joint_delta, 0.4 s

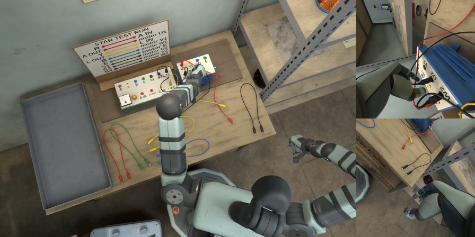R joints 143 35 5 129 16 1 -54, 382 -256 971, -29 -16 -94, 81 49 -33, 17, tips 13 19 104, 12 60 105, 6 36 62, -8 34 55. L joints 127 18 7 101 2 30 -76, 627 282 1011, 47 53 -71, -75 67 0, 10, tips 12 -23 104, 13 -55 105, 6 -36 60, -8 -34 54. Torso joints 813. Base. Camera 79 207 2268, 23 6 -97, 26 -97 0

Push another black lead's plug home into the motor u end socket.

R499500500499500500499500t500500500i500500500m500500500r500501500 L503496504507507504506508t500505500i500492499m500500503r500500500 B500500500
